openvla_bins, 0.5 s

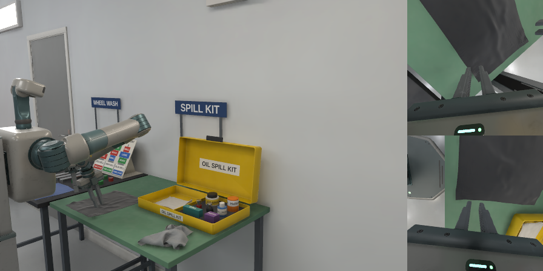R -552 359 1775, 22 93 30, 64 -37 68, 22. L -747 327 1984, 25 95 -17, 35 -25 -90, 22. Base. Camera 697, -1 -99 -16

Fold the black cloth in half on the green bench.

145 119 147 121 126 138 50 145 120 139 150 183 139 50 128 128 128
